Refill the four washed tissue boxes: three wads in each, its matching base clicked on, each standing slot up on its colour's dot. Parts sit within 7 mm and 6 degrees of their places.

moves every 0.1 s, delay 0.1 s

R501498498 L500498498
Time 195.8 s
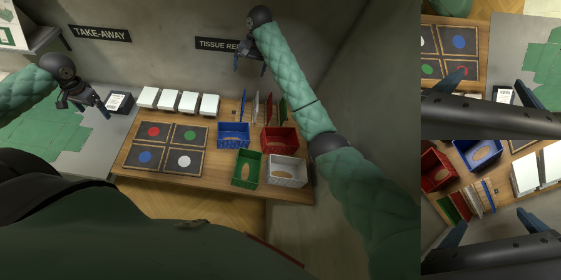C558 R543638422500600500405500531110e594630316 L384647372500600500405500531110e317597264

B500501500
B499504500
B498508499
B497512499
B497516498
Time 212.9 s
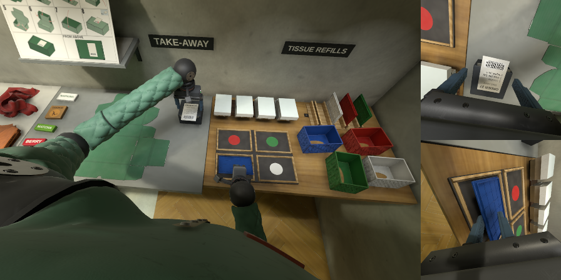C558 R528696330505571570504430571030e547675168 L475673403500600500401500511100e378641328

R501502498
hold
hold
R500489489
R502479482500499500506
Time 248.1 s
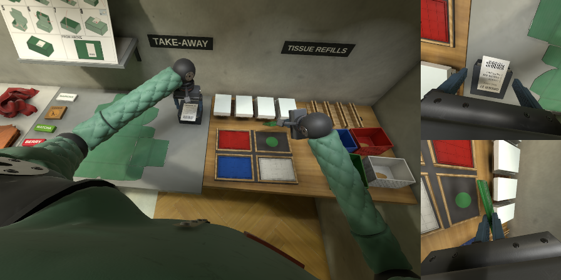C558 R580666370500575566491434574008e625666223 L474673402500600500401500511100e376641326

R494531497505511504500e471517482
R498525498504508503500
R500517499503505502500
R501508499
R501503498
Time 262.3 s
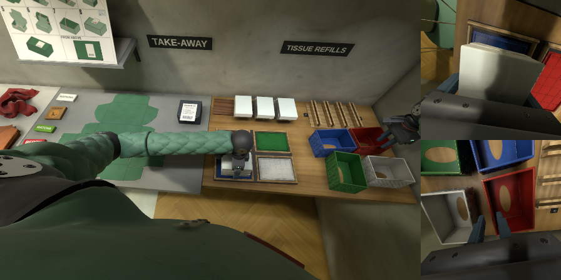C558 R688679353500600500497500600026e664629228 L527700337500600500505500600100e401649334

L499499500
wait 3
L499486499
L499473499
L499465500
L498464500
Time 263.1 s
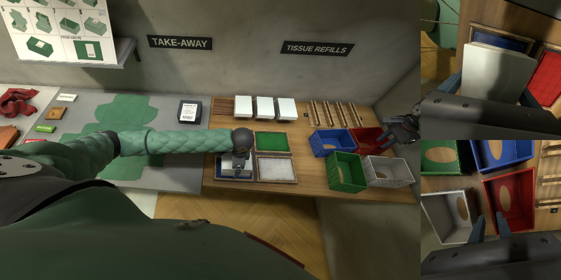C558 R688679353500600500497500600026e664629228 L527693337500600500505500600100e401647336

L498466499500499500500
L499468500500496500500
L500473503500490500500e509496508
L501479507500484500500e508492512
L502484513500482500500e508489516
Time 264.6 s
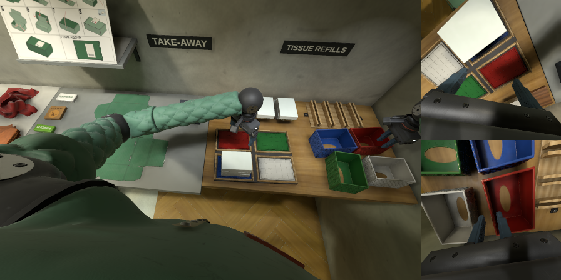C558 R687679353500600500497500600026e664628227 L533673364500600500432500573100e411640347

L505499527500482500500
L505499527500482500500
L506499528501481499500
L506498527501481499500
L505498528501481500500
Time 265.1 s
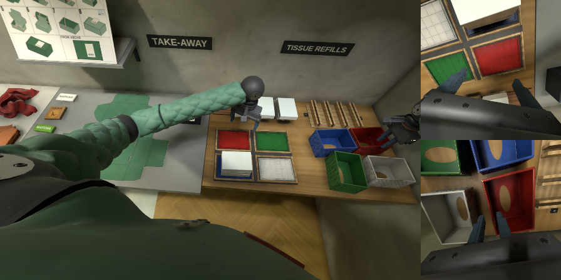C558 R687679353500600500497500600026e664628227 L537673379500600500411500546100e417642347

L505498527500482500500
L505499526500482500500
L504499521501485500500
L503499516501489500500
L502499513501491500500e512496505
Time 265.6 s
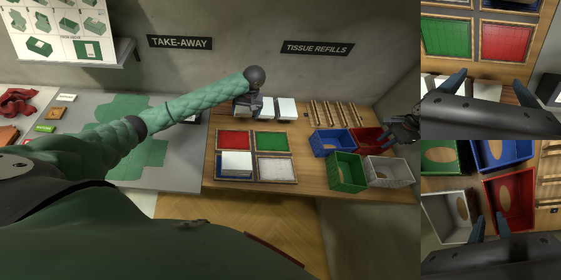C558 R687679352500600500497500600026e664628227 L540673391500600499402500518100e424643347

L501499510500493500500
L500498506500496500500
hold
hold
hold
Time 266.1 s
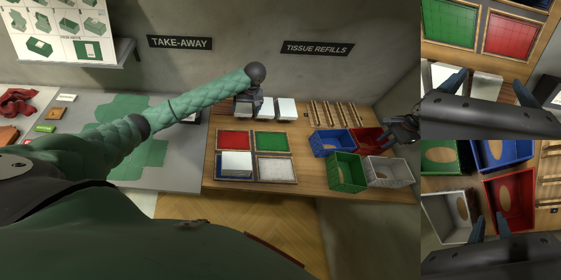C558 R687679352500600500497500600026e664628227 L541674396499600500400499508100e426642348

L499514499501500499462
L500529499
L499540499
L500541499
L499539499
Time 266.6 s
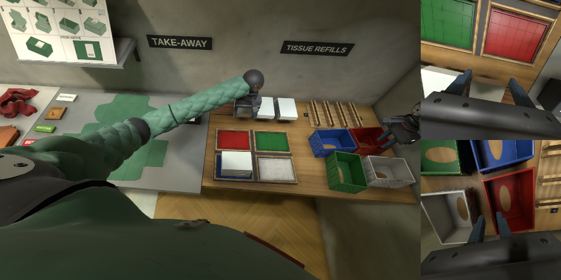C558 R687679352500600500497500600026e664628227 L541684396500600500400500508071e426645345

L499536500
L499526507
L499515514
L500505519
L500500521
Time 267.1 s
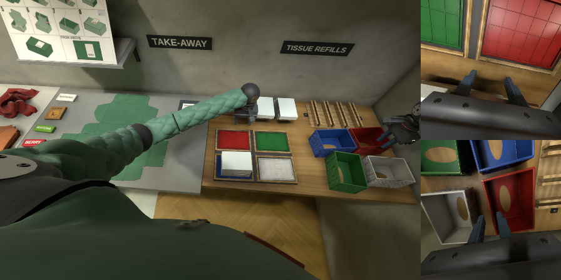C558 R687679353500600500497500600026e664628227 L542701399500600500400500508062e428649342

L500497519e513491511
L500498515500499499539e512492510
L499499507
L498498500500500500500
L497498497
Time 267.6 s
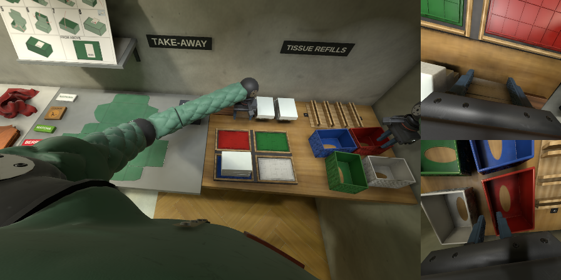C558 R687679352500600500497500600026e664628227 L542701407501600500400501507094e430646345

hold
hold
L499498501
L500498510
L500498519
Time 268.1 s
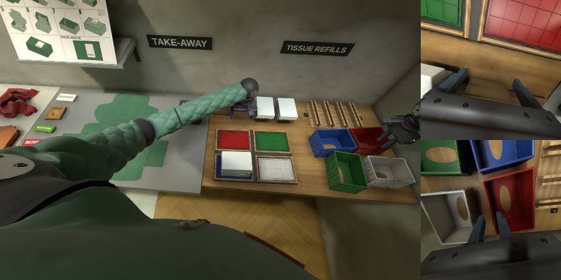C558 R687679352500600500497500600026e664628227 L542701407500600500400500507101e430646345

L500499525
L500499525
L501498526
L501498524
L500498519
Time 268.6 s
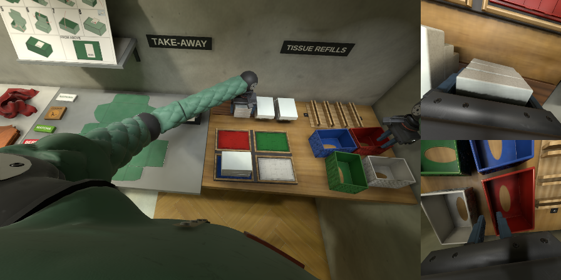C558 R687679352500600500497500600026e664628227 L543701420500600500400500507101e436642349

L499497514
L499498507
hold
hold
L499499499501500500478
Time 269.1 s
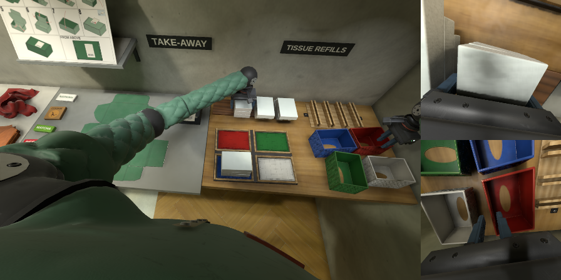C558 R687679352500600500497500600026e664628227 L543701426500600500400500507101e439639352

hold
hold
hold
hold
hold
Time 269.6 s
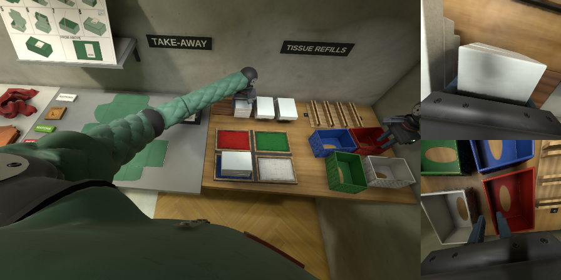C558 R687679352500600500497500600026e664628227 L543701426500600501400500507084e439639352

hold
hold
hold
L498485499500502499500
L498472497500505499500
L496462490500511500500e494488511
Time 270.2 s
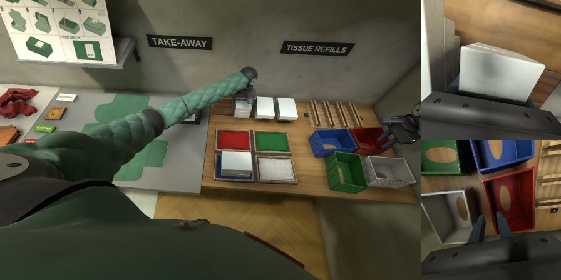C558 R687679352500600500497500600026e664628227 L543700426500600501400500508081e439639352

L494460480500516500500e488488510
L491462472500519500500
L489466464499519500500
L488469461499519500500
L488468461499520500500
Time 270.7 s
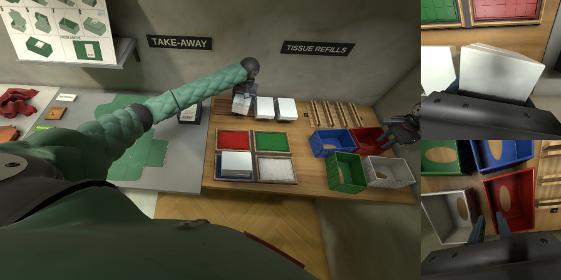C558 R687679352500600500497500600026e664628227 L540681415501600501406500535081e428635354

L488471462500520500500
L490475464500519500500
L490480465499519500500
L490484468499519500500
L491490471499519501500
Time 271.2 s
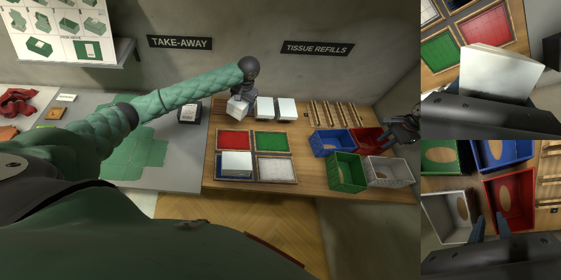C558 R687679352500600500497500600026e664628227 L535668396501600501424500565081e416633354

L492494473500519501500e491493503
L493500475500519500500
L493504478499519500500
L493510480499519500500
L494513483500518500500
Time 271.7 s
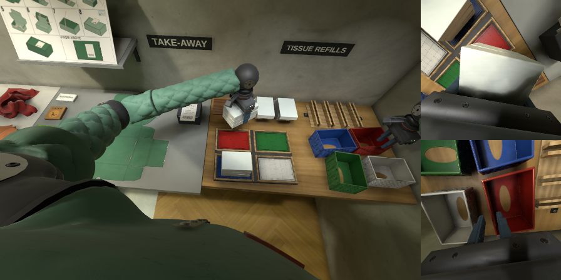C558 R687679352500600500497500600026e664628227 L531667382500600500455500589081e408631354

L495519485500519500500
L495524487499519500500
L496529491499518499500
L497531493500517499500
L498529495500515500500
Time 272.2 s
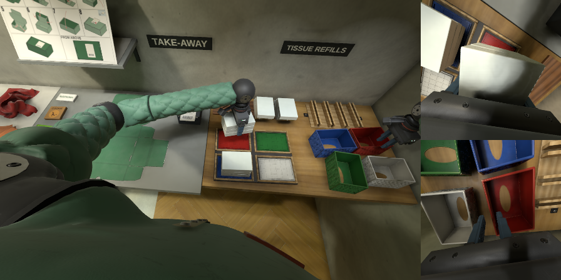C558 R687679352500600500497500600026e664628227 L529678376500600499484501599081e404631353

L498526496500513500500
L498521498500510500500
L498516498500507500500
L499508499
hold
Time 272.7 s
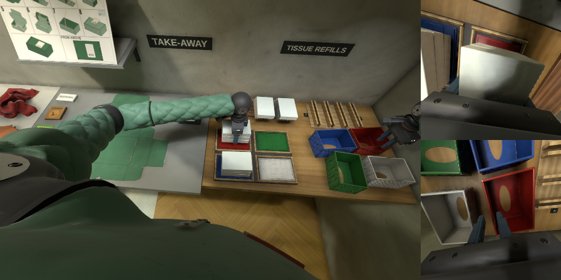C558 R687679352500600500497500600026e664629227 L529692375500600499506501600081e404633351

hold
L499498499
L499500499
L499507499501501499500
L500514499502502498500
L500515499
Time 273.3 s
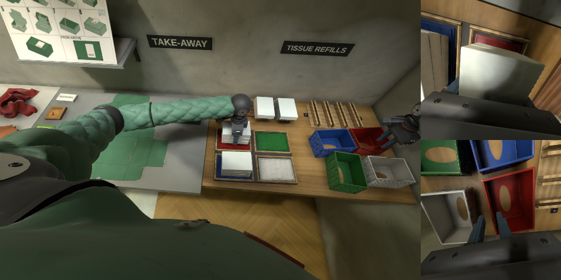C558 R687679352500600500497500600026e664629227 L529695374501600500507500600081e404634350

L499513500501500500519
L499506500500500500500
L499501499
hold
hold
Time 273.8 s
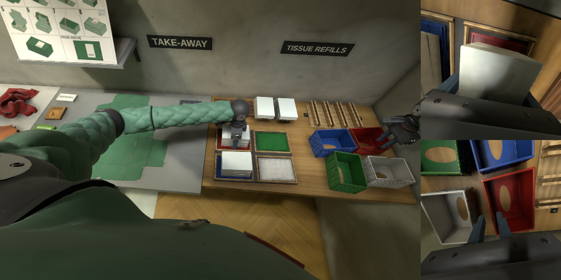C558 R688679353500600500497500600026e664629227 L529700375501600500508499600100e404635349

hold
L499486499
L499473499
L499465500
L499465499e503488512
L499465500500498500500
